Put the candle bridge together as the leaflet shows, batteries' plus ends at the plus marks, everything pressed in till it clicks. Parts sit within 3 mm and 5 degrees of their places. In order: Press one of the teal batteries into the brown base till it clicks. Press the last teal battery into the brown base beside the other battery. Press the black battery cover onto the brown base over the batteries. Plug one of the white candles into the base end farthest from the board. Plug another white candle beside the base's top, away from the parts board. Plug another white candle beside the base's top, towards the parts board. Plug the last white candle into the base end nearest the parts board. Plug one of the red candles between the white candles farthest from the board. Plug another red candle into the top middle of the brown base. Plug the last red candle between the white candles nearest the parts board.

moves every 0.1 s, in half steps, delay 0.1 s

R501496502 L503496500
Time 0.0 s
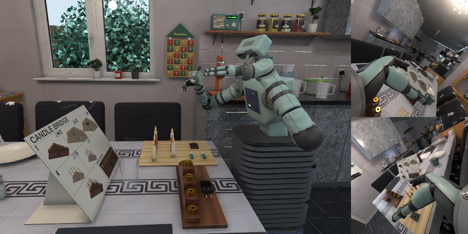C515 R526533567535526410406513468081t513490603i518589604m503590605e563575654 L535506463412515546547505588080t513510603i518411604m503411605e613556424

R504490502e503482513 L504490502e509488498
R507474502500500503500e512446534 L507474502e523464494
R508456501e520416543 L510456502500500503500e532442495
R507446502e520404538 L510444502e530430496
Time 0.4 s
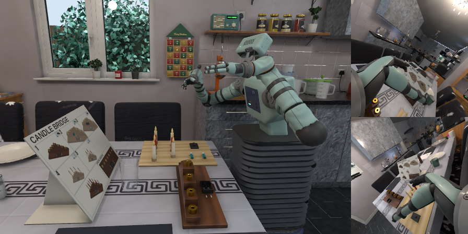C515 R527530567535526410406512467081t513490603i518589604m503590605e564570657 L535502463412514546547505588080t513510603i518411604m503411605e616552423

R504446502e517408527 L507444502e523428497
R501452502e517422517 L501452502e517438499
R498458501e517430512 L497458500e514446499
R497462503e516434510 L497462500e513450500
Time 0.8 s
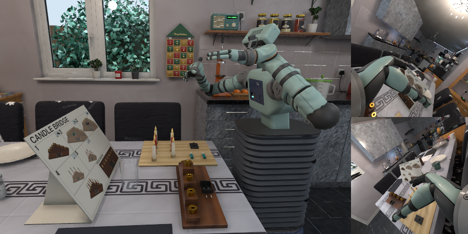C515 R527518568535526410406512467081t513490603i518589604m503590605e568550664 L536491463412514546547505588080t513510603i518411604m503411605e621537423

R498466501e516436510 L500464500e511454501
R498474501e518442509 L500474500500500497500e510462502
R498490501500500497500e513460507 L498490501e505480503
hold
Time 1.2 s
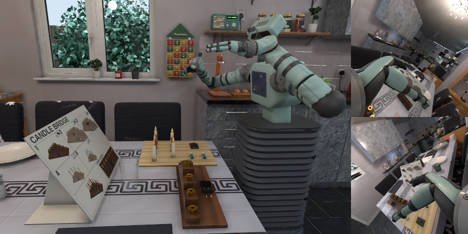C515 R527512568535526410406512467081t513490603i518589604m503590605e572536666 L535485463412515546547505588080t513510603i518411604m503411605e624527423

hold
hold
hold
hold
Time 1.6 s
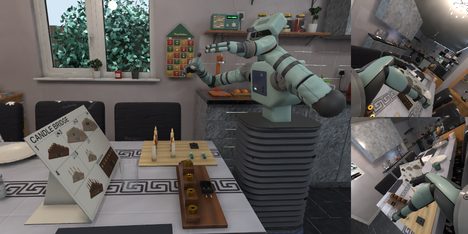C515 R526513567535525410406514467081t513490603i518589604m503590605e573534667 L534486463412515546547504588080t513510603i518411604m503411605e624527423

B500504500
B500511500
B500519500
B500527500
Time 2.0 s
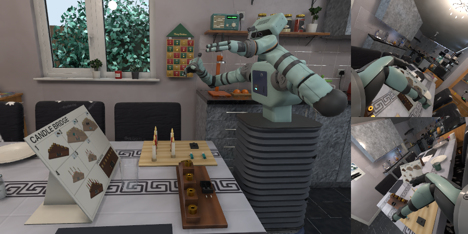C515 R526513566535525410406513467081t513490603i518589604m503590605e573534665 L535485462412515546547505588080t513510603i518411604m503411605e624527421

B500535500
B500542500
B500548500
B499554499
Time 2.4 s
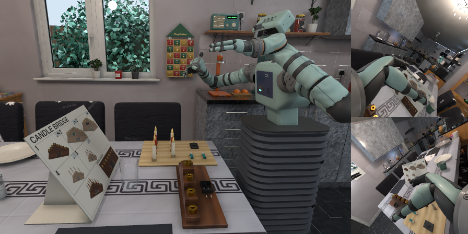C515 R527513548535525410406513467081t513490603i518589604m503590605e573534650 L536485444412515546547504588080t513510603i518411604m503411605e625527406

B499559499
B500563500
B500566500
B500569500
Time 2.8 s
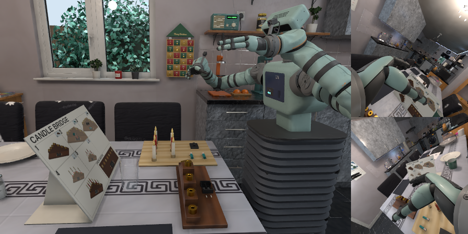C515 R529513522535525410406513468081t513490603i518589604m503590605e575534625 L537485418412515546547505588080t513510603i518411604m503411605e626527381

B500570499
B500570499
B500569500
B500568500
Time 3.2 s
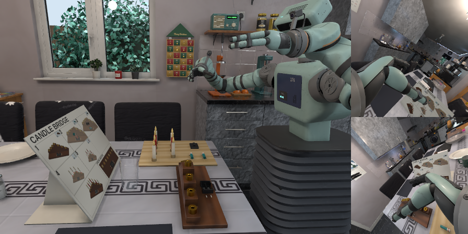C515 R530513491535526410406513468081t513490603i518589604m503590605e577534595 L538485387413515546547504588080t513510603i518411604m503411605e628527350

B499565500
B499562500
B500557500
B500552499
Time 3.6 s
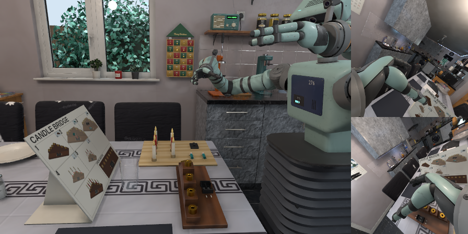C515 R532513463535526410406513468081t513490603i518589604m503590605e578534566 L540486358413515546547504588080t513510603i518411604m503411605e629527322

B500545499
B500539500
B500532500
B500524500
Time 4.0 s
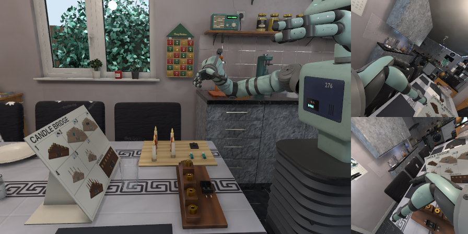C515 R532513444535526410406513468081t513490603i518589604m503590605e580534546 L541486340413515546548504588080t513510603i518411604m503411605e630527301

B500515500
B500507500
hold
hold
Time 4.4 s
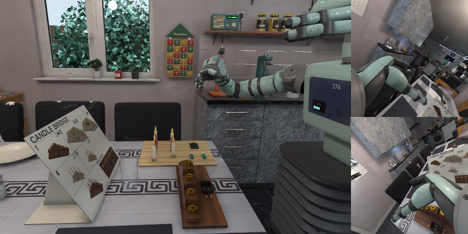C515 R533513438535526410406513468081t513490603i518589604m503590605e580534538 L541486334413515547548504588080t513510603i518411604m503411605e630526294

hold
hold
hold
hold
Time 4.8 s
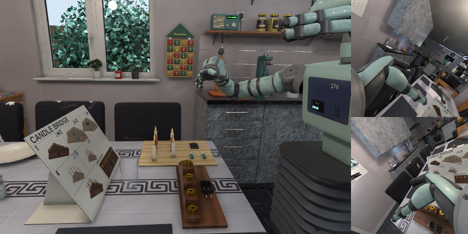C515 R533513439535525410406513468081t513490603i518589604m503590605e580534538 L541485335413515546547504588080t513510603i518411604m503411605e630527294

hold
hold
hold
hold
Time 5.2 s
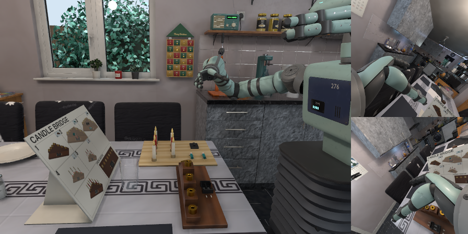C515 R533513439535525410406513468081t513490603i518589604m503590605e580534538 L541485335413515546548504588080t513510603i518411604m503411605e630527294

Ri501500500m501500500
Ri502500500
Rm502500500
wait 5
R503494500496500495500
R504490499489502486500e503506500
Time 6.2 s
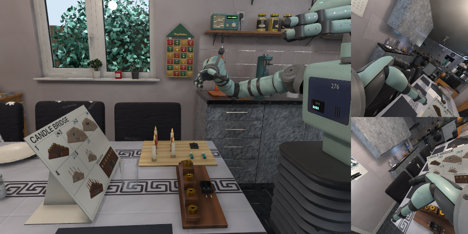C515 R533513439535525410406514468081t513490603i520589604m506590605e580534538 L541485334413515546548504588080t513510603i518411604m503411605e630527294

R507484499477504475500e507510502
R508478501467506462500e511514504
R505472503458506449500e514518504
R502468509448506436500e517522505
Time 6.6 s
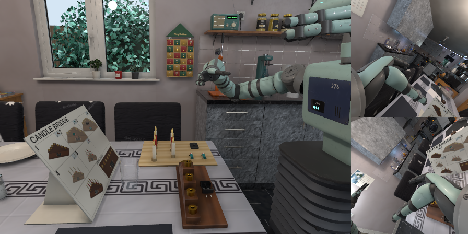C515 R534508438534499406410529467081t513490603i520589604m506590605e581536539 L541485334413515546548504588080t513510603i518411604m503411605e630527294

R494466518438506424500e521528506
R484466528430506410500e523530507
R474472541424504400500e528532506
R463486556416502390500e532534508
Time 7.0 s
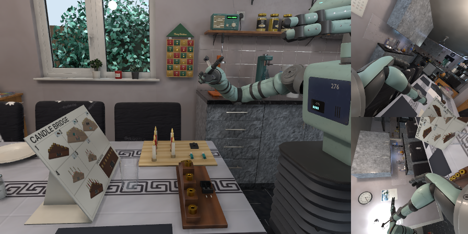C515 R530499444510440421437558448081t513490603i520589604m506590605e586541540 L541485334413515546548504588080t513510603i518411604m503411605e630527294

R453506569408502384500e535534508
R446528580402500379500
R446552585396500378500
R451580586393502381500e543532506
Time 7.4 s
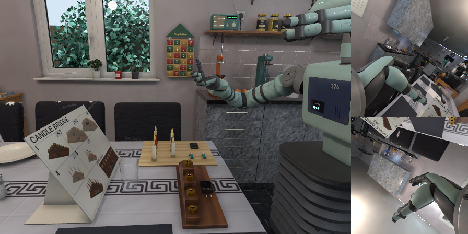C515 R517503461441423475486541410081t513490603i520589604m506590605e594548543 L541485334413515547548504588080t513510603i518411604m503411605e630527294

R461602583388506384500e543528506
R479618576388512390500e543524506
R496630568391518398500e542522507
R511632558398524405500e541520506
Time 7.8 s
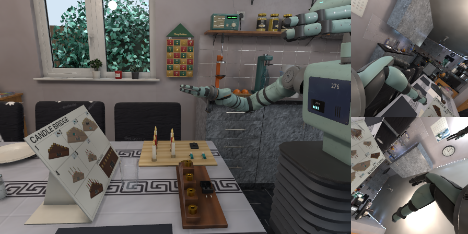C515 R508529480402496518484468407081t513490603i520589604m506590605e604554544 L541485335413515547548504588080t513510603i518411604m503411605e630527294

R526628548405528415500e539516504
R540620540414532423500e538512505
R548606531425536432500e532510505
R549590525438536442500e528508503
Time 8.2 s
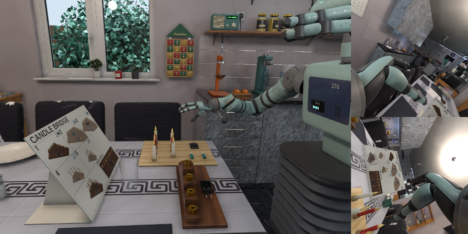C515 R515559490426566515437440451081t513490603i520589604m506590605e613558546 L541485335413515547548504588080t513510603i518411604m503411605e630527294

R546572519449532453500e524506501
R543556514461528462500e520506502
R533542509472522471500e513504503
R522524505482514481500e507502502
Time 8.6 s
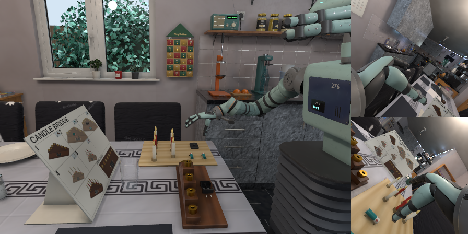C515 R526576493454589501412454489081t513490603i520589604m506590605e619559546 L541485335413515546548504588080t513510603i518411604m503411605e630527294

R513510503492506491500e503500500
hold
hold
hold
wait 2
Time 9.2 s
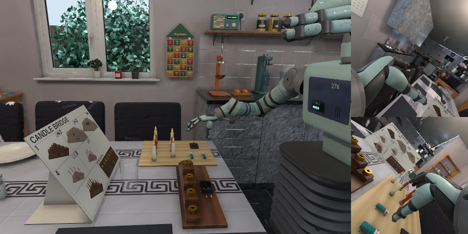C515 R528578493460591498409460495081t513490603i520589604m506590605e620560546 L541485335413515546548504588080t513510603i518411604m503411605e630527294

R501494502
hold
R503496500
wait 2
R496512501501500494500t500502501i500495501m500498500
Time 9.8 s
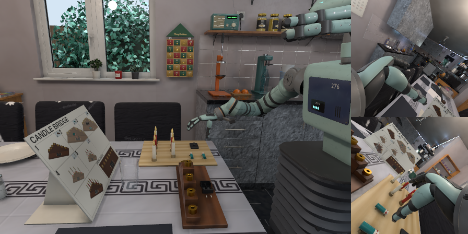C515 R528578493460591498409460495081t513490603i520589604m506590605e620559547 L541485335413515546548504588080t513510603i518411604m503411605e630527294

R487526500500500487500t500507501i500490501m500492500
R479532499501500479500t500512501i500486501m500488500
R473530499502500470500t500512501i500488500m500488500
R474526500502502468500i500489500m500488500
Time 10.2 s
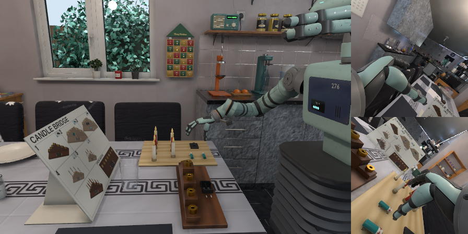C515 R525583493468595498405468495074t513495604i520579606m505582605e616559545 L541485335413515546547504588080t513510603i518411604m503411605e630527294

R482524499502500468500t500506499i500489500m500488500
R487524500502500468500t500503498i500489500m500488500
R493526501501500473500t500507499i500489500m500488500
R497520500500500484500t500510500i500494500m500493500
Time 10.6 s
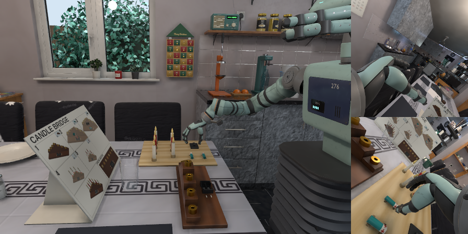C515 R521590493493600500400493495049t513505605i520565606m505568605e604557543 L541485335413515546547504588080t513510603i518411604m503411605e630527294

R498512501t500511500i500496500m500495500
R501506502t500511500m500496500
R503502500t500509498i500493498m500493498
R503500500t500501500i500499500m500498500
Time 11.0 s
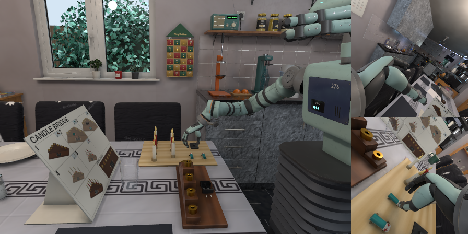C515 R521594493500600500400500495030t513517605i520558606m505559605e602557541 L541485335413515546548504588080t513510603i518411604m503411605e630527294

R501500502t500502500i500499500m500499500
Rt501515496i499495498m500494498
Rt500501500i500502500m500501500
R503498500
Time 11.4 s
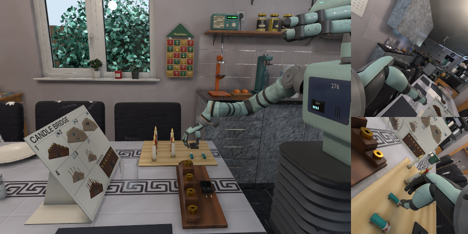C515 R521594493500600500400500495019t513523604i520555605m505555605e602557541 L541485335413515546548504588080t513510603i518411604m503411605e630527294

hold
hold
hold
R502512499
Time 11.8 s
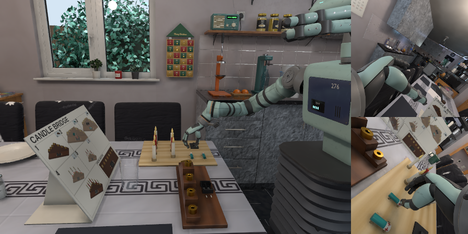C515 R521594493500600500400500495023t513521604i520557605m505557605e602557541 L541485335413515546548504588080t513510603i518411604m503411605e630527294

R502528499
R501538502
R501542502
R503534500
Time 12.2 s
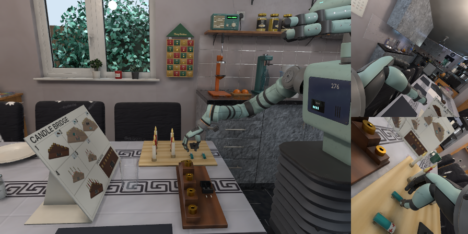C515 R521600493500600500400500495024t513521604i520558605m505557605e603559540 L541485334413515546548504588080t513510603i518411604m503411605e630527294

R503524500
R501512502
hold
hold
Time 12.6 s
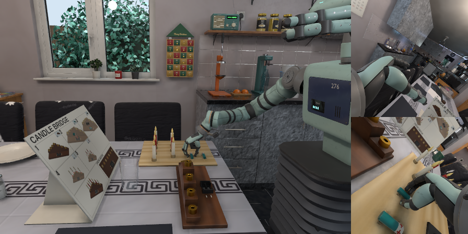C515 R521606493500600500400500495024t513521604i520557605m505557605e604562538 L541485335413515546548504588080t513510603i518411604m503411605e630527294

Rt500502500i500498500m500498500
Rt500504500i500496500m500496500
Ri500496500m500496500
Rt500504500i500496500m500496500
Rt500504500i500496500m500496500
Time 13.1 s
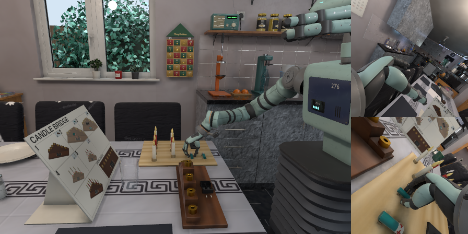C515 R521606493500600500400500495018t513524604i520554605m505554605e604562538 L541485334413515546548504588080t513510603i518411604m503411605e630527294

Rt500504500i500496500
Rt500504500
Rt500504499m500498499
Rt501511496i499495498m500495498
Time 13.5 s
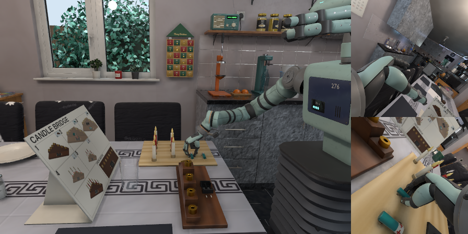C515 R521606493500600500400500495012t513526605i520551605m505551605e604562538 L541485334413515546548504588080t513510603i518411604m503411605e630527294

Rt502518493i499492497m499492496
Rt502518493i499491496m499491496
R503490500i498490497m499491496
R503484500
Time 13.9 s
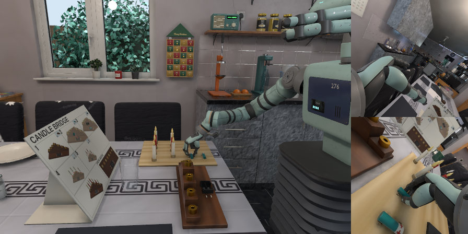C515 R521606493500600500400500495009t513529604i520550605m505550604e604562538 L541485335413515546548504588080t513510603i518411604m503411605e630527294

R500478500
R501476502
R501482502
R503490500t501516494i499491496
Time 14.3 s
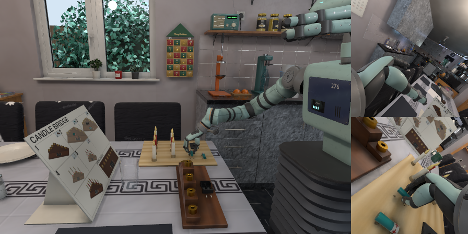C515 R521602493500600500400500495009t513528604i519550605m505549604e604560539 L541485335413515546548504588080t513510603i518411604m503411605e630527294

Rt501515495m500493497
Rt501514495i499492497
Rt501515495
hold
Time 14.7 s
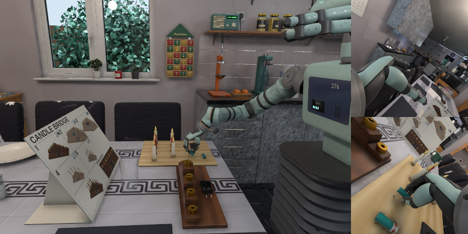C515 R521602493500600500400500495009t513528604i519550605m505549605e604560539 L541485335413515546548504588080t513510603i518411604m503411605e630527294

R500494500
R502480496
R502464490501500504500
R507444474499500514500
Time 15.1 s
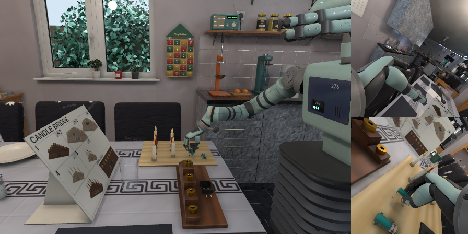C515 R521599492499600500400499495009t513528604i519550605m505550605e603560540 L541485335413515546548504588080t513510603i518411604m503411605e630527294

R510430456498498523500
R515436442500498528500
R518448434498500532500
R519460425498500535500
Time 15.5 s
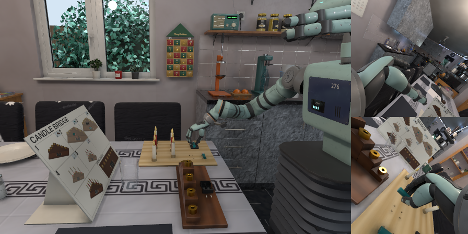C515 R522586482481598500402481494009t513528604i519550605m505550605e603561538 L541485335413515546548504588080t513510603i518411604m503411605e630527294

R521468418498498535500e505542455
R524476409498498530500e497544443
R523484401499498524500e491544428
R519494397t501514495e481542413
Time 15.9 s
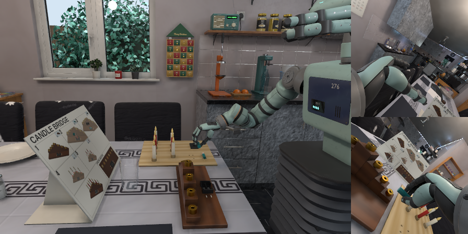C515 R526580463459591498409459494009t513528604i519550605m505550605e604571528 L541485335413515546547504588080t513510603i518411604m503411605e630527294

R517502394500498497500e475534402
R513514395501498486500e473526396
R508528401502498480500e475516399
R501546412502498480500e480508415
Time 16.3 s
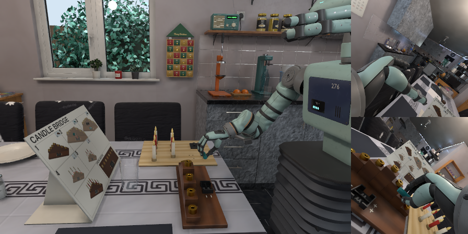C515 R529583439462592499408462493009t513528604i519550605m505550605e599578507 L541485334413515546547504588080t513510603i518411604m503411605e630527294

R494558425501498482500e483500434
R494556451e488496463
R495548475499498496500e494498487
R498532491e496498498
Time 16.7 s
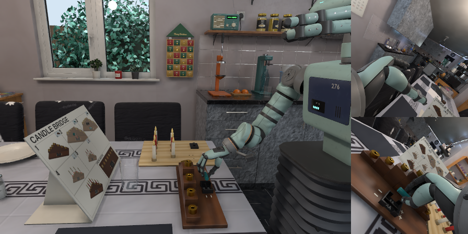C515 R528595425472596500404472492009t513528604i519550605m505549605e596579492 L541485334413515546547504588080t513510603i518411604m503411605e630527294

R500516500
R501506504
R503504503
hold
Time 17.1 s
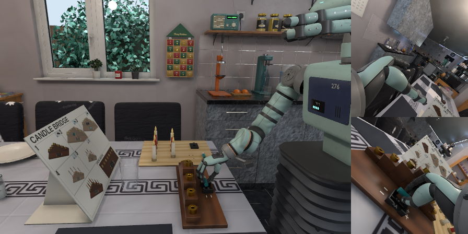C515 R528599424472596499404473491009t513528604i519550605m505549605e596579492 L541485334413515546548504588080t513510603i518411604m503411605e630527294

R501498502
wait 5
R503498503
hold
hold
hold
R498500501500504500500
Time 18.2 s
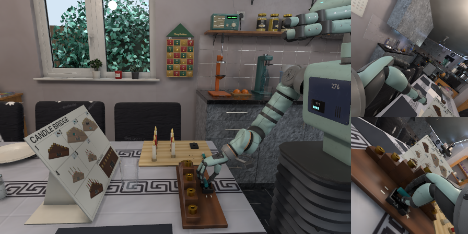C515 R528599424473596499404473491009t513528604i519550605m505549605e596579492 L541485334413515546548504588080t513510603i518411604m503411605e630527294

R496502501500506500500
R498506501
R501510502
R501510502
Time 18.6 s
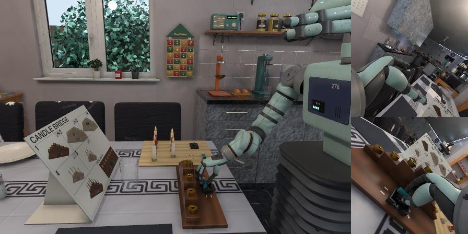C515 R527601424473596500404473494009t513528604i519550605m505549605e596580491 L541485334413515546548504588080t513510603i518411604m503411605e630527294

R501508502498500501500
hold
R503500503
hold
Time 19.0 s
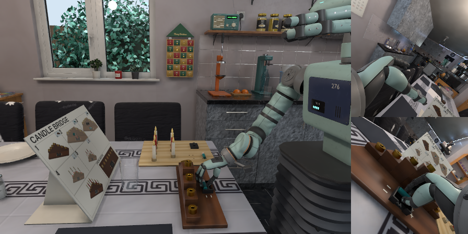C515 R527603424472596499404472494009t513528604i519550605m505550605e596580492 L541485334413515546548504588080t513510603i518411604m503411605e630527294

hold
hold
Rt500507498i500496499m500496499
R504498502t499500500i500499500m500499500
Rt500499500i500501500m500501500
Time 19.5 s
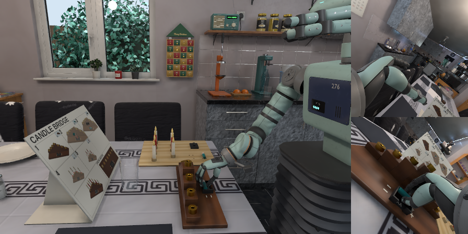C515 R527603424472596499404472494010t513528604i520550605m506550605e596580492 L541485334413515546548504588080t513510603i518411604m503411605e630527294

Rt500499500i500502500m500502500
Rt500499500i500503500m500502500
R501494502t500498500i500503500m500503500
R504488502t500496500i500503500m500504500
